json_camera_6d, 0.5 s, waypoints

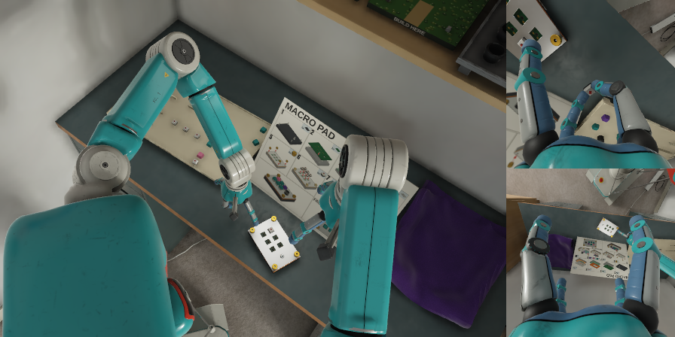R 136 98 736, -4 48 88, -26 -85 46, 126, tips 0 -73 123, 72 0 123, 0 72 123, -72 0 123. L -48 96 1278, -4 49 87, -75 57 -35, 10, tips 0 11 123, 83 0 118, 0 -13 123, -83 0 118. Base. Camera 1245, 4 -48 -88
{"right": {"position": [0.136, 0.098, 0.736], "rotation": [-0.966, 0.205, -0.159, -0.256, -0.852, 0.456], "gripper": 0.126, "thumb": [0.000, -0.073, 0.123], "index": [0.072, 0.000, 0.123], "middle": [0.000, 0.072, 0.123], "ring": [-0.072, 0.000, 0.123]}, "left": {"position": [-0.048, 0.096, 1.278], "rotation": [0.665, 0.666, -0.338, -0.746, 0.566, -0.351], "gripper": 0.010, "thumb": [0.000, 0.011, 0.123], "index": [0.083, 0.000, 0.118], "middle": [0.000, -0.013, 0.123], "ring": [-0.083, 0.000, 0.118]}, "base": [0.000, 0.000, 0.000]}

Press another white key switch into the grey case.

{"right": {"position": [0.136, 0.098, 0.736], "rotation": [-0.966, 0.205, -0.159, -0.256, -0.853, 0.456], "gripper": 0.126, "thumb": [0.000, -0.073, 0.123], "index": [0.072, 0.000, 0.123], "middle": [0.000, 0.072, 0.123], "ring": [-0.072, 0.000, 0.123]}, "left": {"position": [0.056, 0.172, 1.254], "rotation": [0.562, 0.734, -0.382, -0.826, 0.472, -0.308], "gripper": 0.000, "thumb": [0.000, 0.006, 0.121], "index": [0.084, 0.000, 0.118], "middle": [0.000, -0.005, 0.120], "ring": [-0.083, 0.000, 0.118]}, "base": [0.000, 0.000, 0.000]}
